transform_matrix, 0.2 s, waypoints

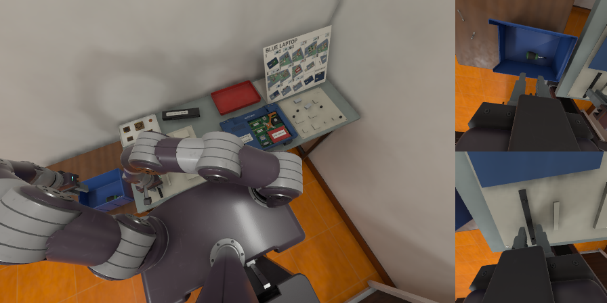R 301 203 27, 0 -1 -100, 5 -100 1, 22. L 376 465 127, 0 -1 -100, 0 -100 1, 24. Base. Camera -3 -20 867, 37 -16 -91, -40 -92 0
right matrix: 0.999 0.055 -0.001 0.301 0.055 -0.998 -0.005 0.203 -0.001 0.005 -1.000 0.027; gripper: 0.022
left matrix: 1.000 -0.001 -0.002 0.376 -0.001 -1.000 -0.005 0.465 -0.002 0.005 -1.000 0.127; gripper: 0.024
base: 0.000 0.000 0.000

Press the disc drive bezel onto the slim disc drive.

right matrix: 0.998 0.056 0.001 0.300 0.056 -0.998 0.000 0.204 0.001 0.000 -1.000 0.017
left matrix: 1.000 -0.001 -0.002 0.376 -0.001 -1.000 -0.006 0.465 -0.002 0.006 -1.000 0.127
